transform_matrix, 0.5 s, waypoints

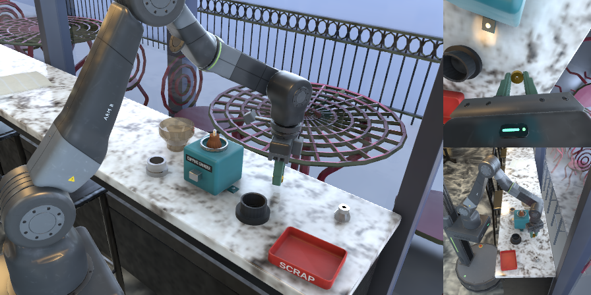R 594 -85 36, -1 0 -100, 79 61 -1, 26. Camera -8 -663 574, 52 70 -49, 82 -57 4
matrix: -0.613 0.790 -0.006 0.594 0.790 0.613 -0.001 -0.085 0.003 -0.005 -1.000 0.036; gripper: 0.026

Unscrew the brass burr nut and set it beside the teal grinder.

matrix: -0.592 0.806 -0.004 0.594 0.806 0.592 -0.003 -0.085 0.000 -0.005 -1.000 0.013; gripper: 0.046
